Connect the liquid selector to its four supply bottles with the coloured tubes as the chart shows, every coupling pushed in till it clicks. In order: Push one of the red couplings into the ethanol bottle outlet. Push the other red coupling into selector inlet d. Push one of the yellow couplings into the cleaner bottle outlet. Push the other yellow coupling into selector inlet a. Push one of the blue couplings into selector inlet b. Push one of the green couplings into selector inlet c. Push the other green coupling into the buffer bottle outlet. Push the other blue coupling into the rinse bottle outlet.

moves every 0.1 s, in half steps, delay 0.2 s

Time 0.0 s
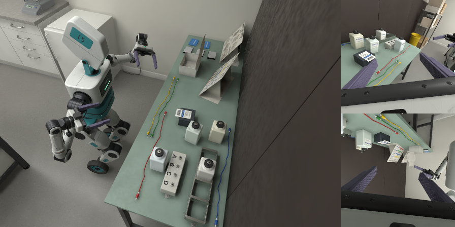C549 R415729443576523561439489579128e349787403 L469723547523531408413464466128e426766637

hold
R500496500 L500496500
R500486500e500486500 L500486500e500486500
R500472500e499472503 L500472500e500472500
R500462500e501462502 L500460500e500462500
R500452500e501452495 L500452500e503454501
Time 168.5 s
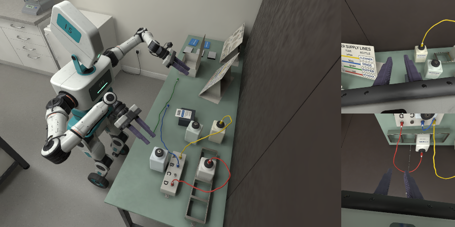C549 R489704381573553457551500586036e396687352 L539704514583553484481500402036e458688594

B500500473
R499500498 L501500497 B500500462
B500500452
R499500498 L499500498 B500500443
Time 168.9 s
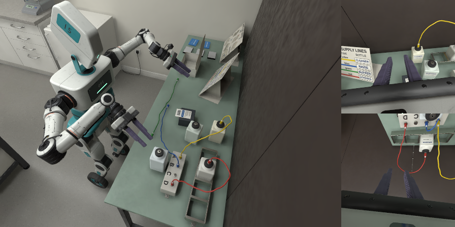C549 R484704376571553454555500584036e390687352 L540704507582553480477500403036e463688590

L499500498 B500500436
R497500499 B500500430
R497500499 L499500498 B500500426
B500500424
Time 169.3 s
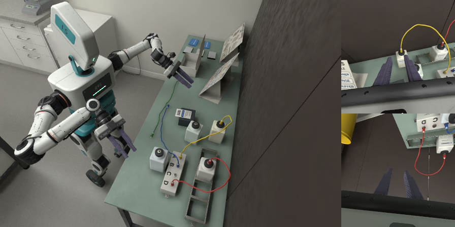C549 R465704359562553442568500573036e367687351 L542704479578553467461500408036e480688573

B500500423
B500500424
B500500427
B500500431
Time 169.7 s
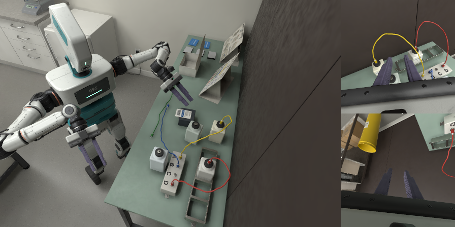C549 R433704342547553430583500556036e336687357 L536705440568553450441500420036e498688547

B500500437
B500500445
B500500455
R503500501 L501500502 B500500465
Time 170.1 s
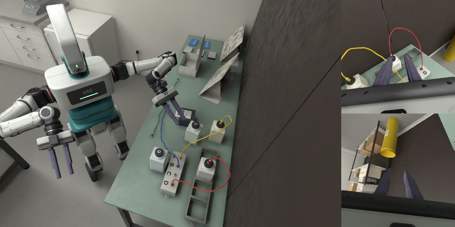C549 R402704333531553421593500537036e310687368 L523704407556553436425500434036e508688519

B500500475
B500500486
R502500499 L502500503 B497500497
B489500505
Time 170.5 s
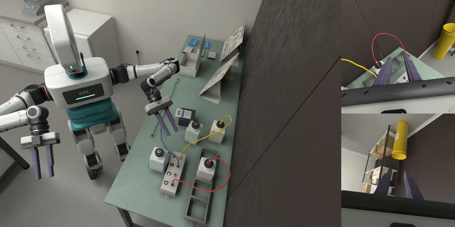C549 R385704331522553418597500526036e298687376 L514704391548553430418500443036e512688504

B476500511
B462500516
B452499520
B444499523
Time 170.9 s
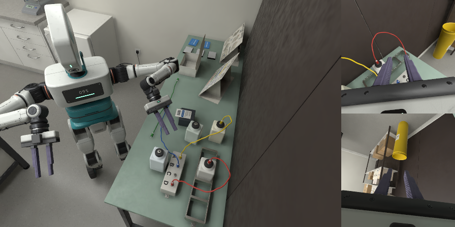C549 R385705335523554419596500527036e297687380 L513705396549553431418500442036e509688510

R501498502 L501498502 B440498525
B439498526
B442499525
B447499523
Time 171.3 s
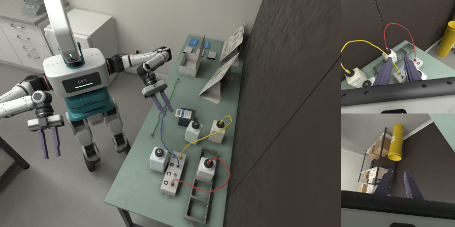C549 R384705354527553420595500532036e294687396 L509705423553553434422500438036e497688540

B455499519
L500502496 B466499515
B479500509
R501504495 B492500504
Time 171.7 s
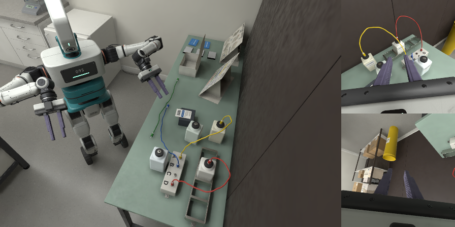C549 R382704380534553422592500540036e290687411 L501704459558553438427500432036e482688570

B500500506
B503500515
B504500526
R502498503 L500500504 B506500536
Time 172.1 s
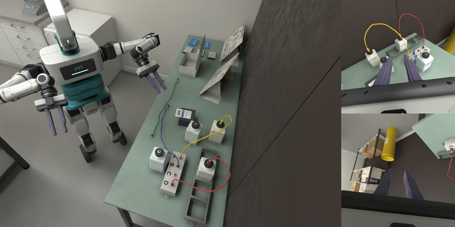C549 R382704385536553423591500542036e289687415 L499704466559553439429500430036e478688577

R504500502 L502500503 B507501545
B508501554
B509501561
R501500502500498500500 B510500567
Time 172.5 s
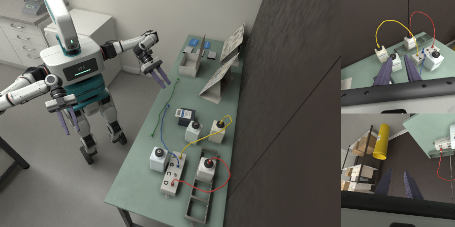C549 R399704387543553427586500551036e304687407 L507704481565553446436500423036e474688589

L500500500 B511500572
B512501576
B513501578
L501502502500498500500 B513501578
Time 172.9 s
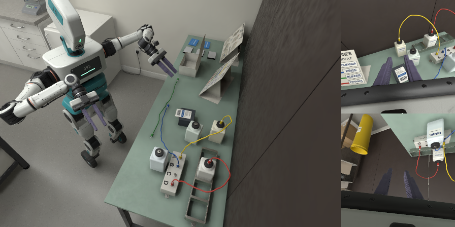C549 R431705398558553438573500568036e333687397 L517704511575553460453500412036e463688610

B512501577
R500498500 B511501575
B511501571
B511501565
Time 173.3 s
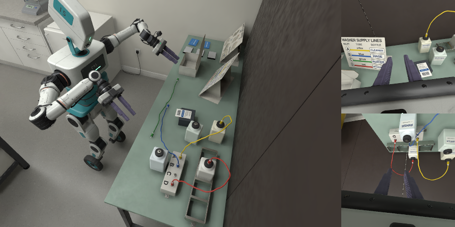C549 R465705417571554454555500583036e369687394 L522704548582553480476500403036e445688631

R499500498 B509500559
B508500551
B507500542
R499500498 B505500533
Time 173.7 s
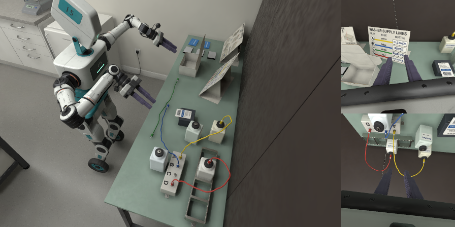C549 R489705440578554469537500593036e400687398 L518705579585553497496500400036e426688646

L501500497 B503500523
B502500512
R496500498 L501498497500502500500
hold
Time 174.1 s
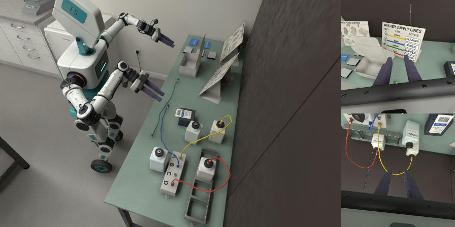C549 R499704454581553477527500596036e416687402 L514705595585553506507500400036e416688651

R499500498500502500500
hold
hold
hold
